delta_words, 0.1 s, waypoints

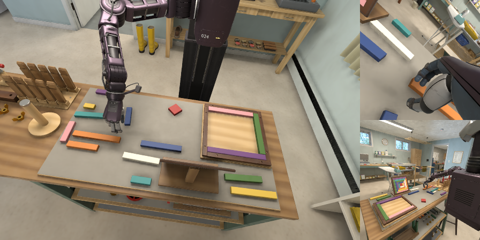R -187 596 390, 1 100 1, -12 1 -99, 31, tips 13 17 105, 20 62 105, 5 62 105, -8 34 55, -18 33 50. Base. Camera 665, 7 81 59, 100 -9 0

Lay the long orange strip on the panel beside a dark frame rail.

R left 33 down 3 near 9 tipaway 2 open 1t500499500i500499500m500500500r500500500l500500500 B500500500
